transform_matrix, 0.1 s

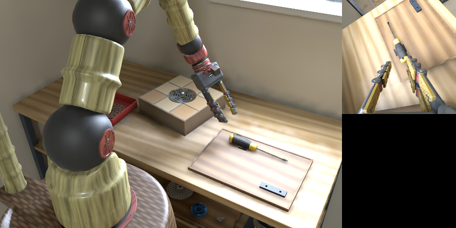R 663 4 115, 1 -55 -83, -91 34 -24, 40. Base. Camera -290 -450 849, 66 48 -57, 57 -82 -3
matrix: -0.414 -0.910 0.010 0.663 -0.762 0.341 -0.550 0.004 0.497 -0.236 -0.835 0.115; gripper: 0.040
base: 0.000 0.000 0.000

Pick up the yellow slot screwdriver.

matrix: -0.105 -0.994 0.017 0.653 -0.781 0.072 -0.620 -0.024 0.615 -0.079 -0.785 0.103
